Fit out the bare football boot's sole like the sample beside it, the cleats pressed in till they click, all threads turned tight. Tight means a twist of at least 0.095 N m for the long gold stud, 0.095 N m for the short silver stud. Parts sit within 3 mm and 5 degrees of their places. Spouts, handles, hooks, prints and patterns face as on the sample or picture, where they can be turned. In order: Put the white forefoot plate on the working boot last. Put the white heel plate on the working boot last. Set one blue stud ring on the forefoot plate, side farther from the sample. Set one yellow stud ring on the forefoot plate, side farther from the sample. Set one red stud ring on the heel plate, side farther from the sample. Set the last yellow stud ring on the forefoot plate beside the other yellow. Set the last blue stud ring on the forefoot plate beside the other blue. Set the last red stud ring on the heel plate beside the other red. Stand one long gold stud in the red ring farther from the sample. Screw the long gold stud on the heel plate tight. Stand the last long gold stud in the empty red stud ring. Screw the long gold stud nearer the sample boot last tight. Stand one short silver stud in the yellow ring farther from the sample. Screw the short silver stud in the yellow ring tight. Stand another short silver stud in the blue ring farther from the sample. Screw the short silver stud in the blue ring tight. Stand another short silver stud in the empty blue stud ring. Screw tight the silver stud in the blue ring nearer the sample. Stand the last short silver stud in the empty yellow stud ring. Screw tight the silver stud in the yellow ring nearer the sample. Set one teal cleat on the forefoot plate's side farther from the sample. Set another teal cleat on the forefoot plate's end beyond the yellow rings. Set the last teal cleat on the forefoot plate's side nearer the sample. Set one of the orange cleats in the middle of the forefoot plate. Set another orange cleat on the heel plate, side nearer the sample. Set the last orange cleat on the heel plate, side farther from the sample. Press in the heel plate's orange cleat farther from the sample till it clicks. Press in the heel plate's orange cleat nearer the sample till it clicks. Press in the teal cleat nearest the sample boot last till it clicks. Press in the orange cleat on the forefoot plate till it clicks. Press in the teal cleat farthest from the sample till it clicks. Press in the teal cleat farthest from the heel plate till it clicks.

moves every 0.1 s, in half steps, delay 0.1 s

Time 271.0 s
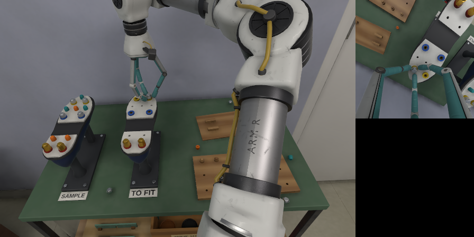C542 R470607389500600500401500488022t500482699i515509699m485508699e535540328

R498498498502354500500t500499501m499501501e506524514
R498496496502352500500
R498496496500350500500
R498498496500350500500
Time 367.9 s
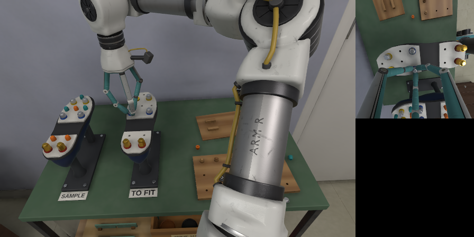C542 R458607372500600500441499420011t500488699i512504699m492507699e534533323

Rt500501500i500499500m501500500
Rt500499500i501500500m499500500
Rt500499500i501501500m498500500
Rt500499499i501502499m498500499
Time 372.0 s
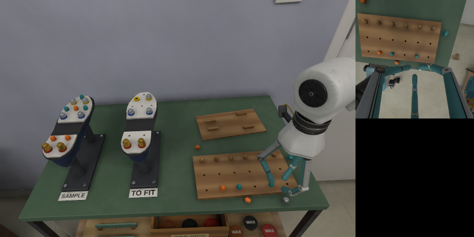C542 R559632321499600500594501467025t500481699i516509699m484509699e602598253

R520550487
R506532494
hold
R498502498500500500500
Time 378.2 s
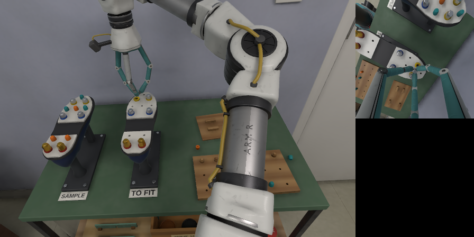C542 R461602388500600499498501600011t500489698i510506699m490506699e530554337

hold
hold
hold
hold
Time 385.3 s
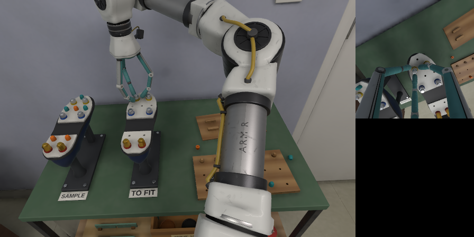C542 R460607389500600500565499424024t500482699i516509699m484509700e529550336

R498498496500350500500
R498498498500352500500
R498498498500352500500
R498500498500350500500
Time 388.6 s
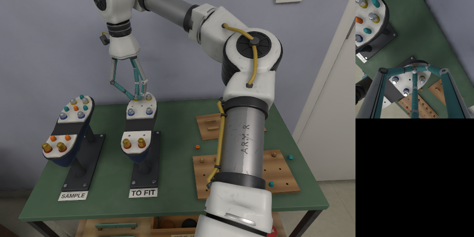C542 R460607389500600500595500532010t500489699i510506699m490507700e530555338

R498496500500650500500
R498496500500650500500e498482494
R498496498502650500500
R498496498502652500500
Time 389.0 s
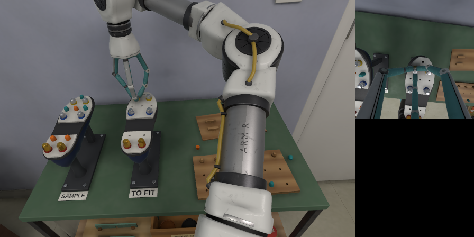C542 R460607389500600499588500453010t500490699i510506699m491507700e530552337

R498496498502652498500t500520492i474485487m528482485
R498496498500650500500
R498496498500650500500e494480490
R498496498500650500500
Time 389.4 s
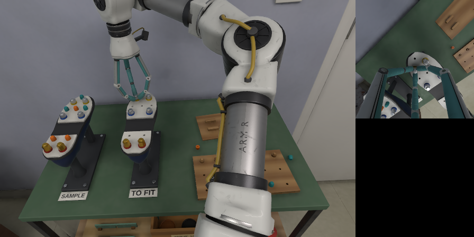C542 R460607389500600500525500403010t500489699i510506699m491507699e529549335

R498496498500650500500
R496496498500650498500
R496496498500650500500
R496496498500650498500i473486487e486478490
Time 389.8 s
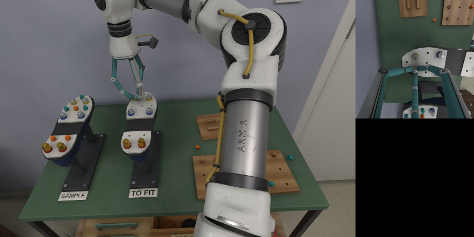C542 R460607389500600500446500416010t500489699i510506699m491507699e529545333

R496496498500650500500
R496496498502646500500
R496496498502636500500
R496496498500608500500
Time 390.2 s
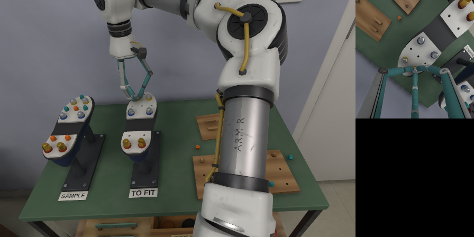C542 R460607389500600500402500482010t500489699i510506699m491506699e527541331

R496496498500568500500
hold
hold
hold
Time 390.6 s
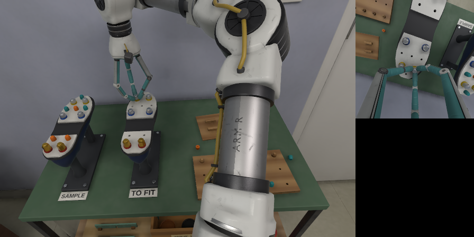C542 R460607389500600500402500520010t500489699i510506699m491506699e526539330

Ri472487487
Rt500516494i479490491m521487490
R496496498500496500500t500505498i493497497m507495497
R496496498500494500500t500499500i501500500m499500500
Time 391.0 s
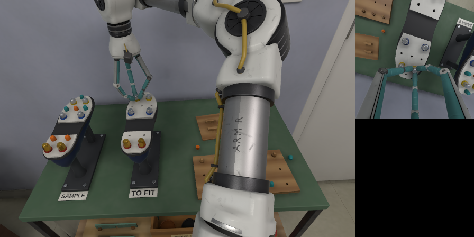C542 R460607389500600500402500521010t500488699i510506699m491506699e526539330

R498496498500490500500t500499500i501501500m499501500
R498496498500490500500t500499500i501501500m499501500
R498498498500490500500t500499500i502501500m499501500
R498498498500486500500t500497500i503502500m497502500
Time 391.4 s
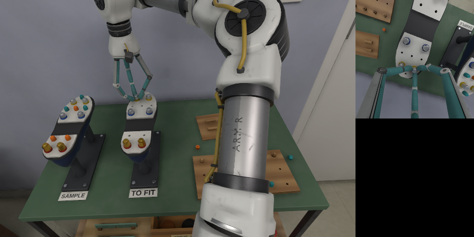C542 R460607389500600500401500516015t500485699i512507699m489507700e526539330

R498498498500458500500
R498498498500426500500m497502500e502514510
R498498498500392500500
R498498498500370500500t500499500i501500500
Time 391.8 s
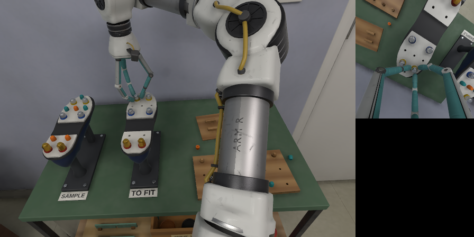C542 R459607389500600499400500491022t500483699i515509699m485509700e527540330

R498498498500358500500
R500498498500352500500
R498498498500352500500i501501500
R498496496500350500500e508528514
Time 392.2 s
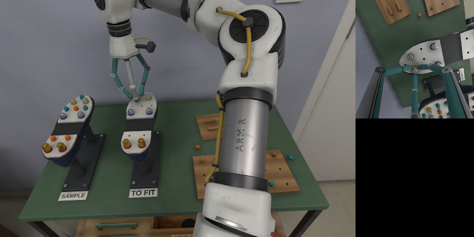C542 R459607389500600499434499425024t500482699i516509699m485510700e528544333

R498496498500350500500
R498498498502350500500
R498498498500352500500m499500499
R498498498500352500500e504520510
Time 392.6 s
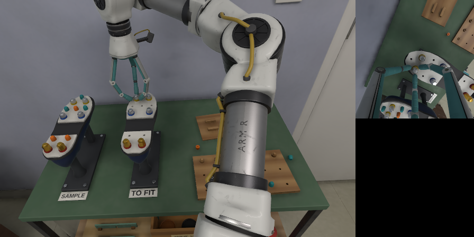C542 R459607389500600500510500401024t500482699i517510699m485510700e529548335

R498498498500350500500m499500500
R498496498500350500500
R498498496500350500500
R498498498500350500500
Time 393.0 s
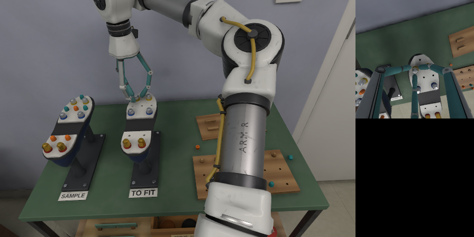C542 R460607389500600500580500440025t500482699i517510699m483510699e529550336

R498498498500350500500
R498498498500350500500e500520510
R498498498500350500500
R498498498500350500500
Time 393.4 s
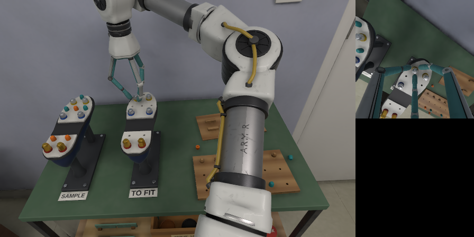C542 R460607389500600500598500517025t500482699i517510699m484510699e530554338

R498498496500350500500
R498498498500350500500
R498498498500350500500
R498496498500352500500e496518510
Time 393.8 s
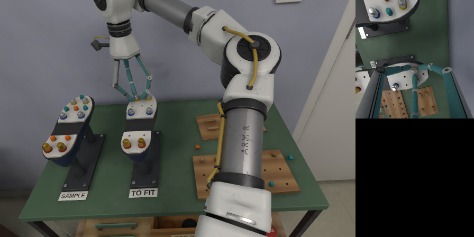C542 R460607389500600500554500584025t500482699i517510699m484510699e530557339

R498498496498360500500
R498496498500374500500
R498498498500412500500
hold
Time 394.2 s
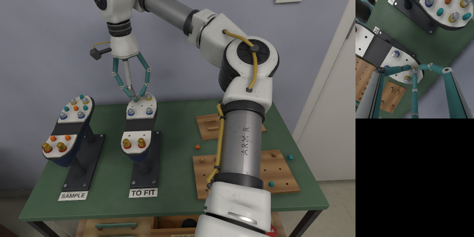C542 R460607389500600500482500598025t500482699i517510699m484510699e530559340

hold
hold
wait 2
R498498496500502500500t500504500i496498500m504498500
R496498496500506500500
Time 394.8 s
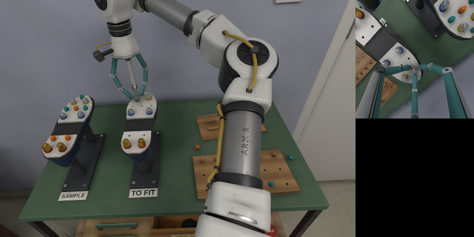C542 R460607389500600500469500595025t500482699i517510699m484510699e530560340

R496498496500508500500t500504500i496498500m504497500
R498498498500514500500t500504500i496498500m504497500
R498498498500540498500t500499500i496498500m504498500e498496498
R498498498500574498500t500499500i496498500m500500499
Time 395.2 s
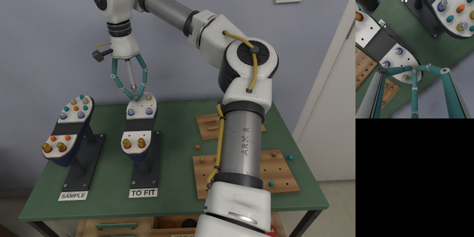C542 R459607389500600500473500596015t500486699i512507699m488507700e530560340

R498498498500608498500t500504499i496498499m504497498
R498498496500630500500t500513496i487492494m514491494
R498498498502642500500t500517494i481489491m521487491e502488494
R498496498502648500500t500516494i480488491m522487491
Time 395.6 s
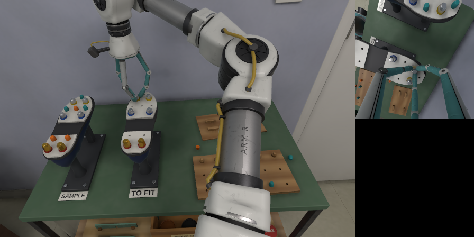C542 R460607389500600499521501598012t500487699i510506699m489507699e529558340

R498496496502650500500t500518493i478487489m524486489
R498496496500650500500t500520493i475486488m526484488
R498496498500650500500t500520492i474485487m527483487e496482494
R496496498500650500500
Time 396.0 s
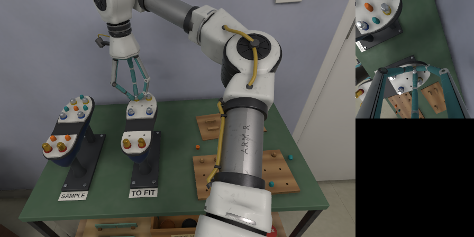C542 R460607389500600500585500552010t500489699i509506699m490507699e530556339

R496496498502652500500
R496496496502652500500
R496496498502650500500
R496496498500650500500
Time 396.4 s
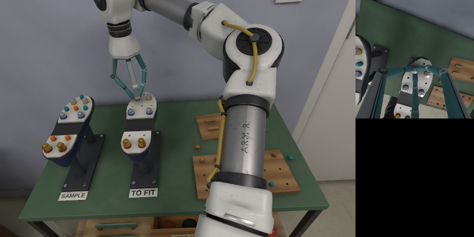C542 R460607389500600500596500472010t500489698i509506699m490507699e530552337

R496496498500650500500
R496496498500650500500e494480490
R496496498500650500500
R496496498500650500500i473486487m527483486
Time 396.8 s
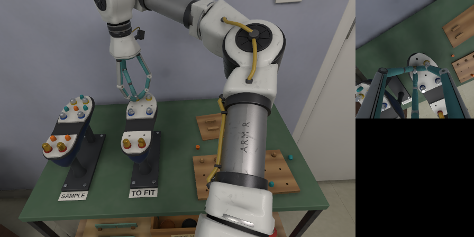C542 R460607389500600500545500411010t500489698i510506699m491507699e530550336

R496494498500652500500
R496494498502652498500
R496496498500650498500e492480490
R496494498502650498500
